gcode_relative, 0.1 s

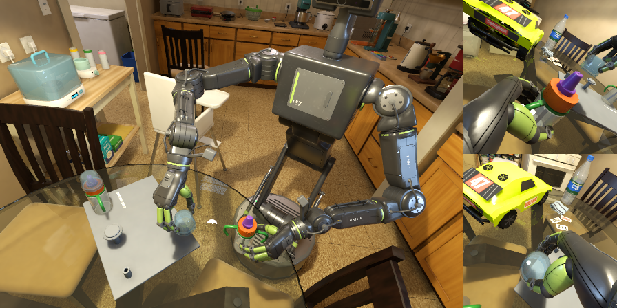R 630 -98 170, -5 33 -94, 100 3 -4, 47, tips 15 16 124, 23 78 125, 6 78 125, -10 41 57, -21 40 52. L 503 44 59, 23 -88 -42, -97 -25 0, 53, tips 16 -13 125, 21 -81 125, 4 -81 125, -12 -77 122, -28 -76 109. Base. Camera 855 182 693, -65 -42 -64, -60 80 8

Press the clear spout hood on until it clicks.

T1 G91 G1 X-13.9 Y14.4 Z12.6 A-0.5 B0.6 C1.0 S31.8
T2 G91 G1 X0.0 Y0.0 Z0.0 A0.0 B0.0 C0.0 S38.2
T2 M100 (ring) -0.2 1.7 -0.3
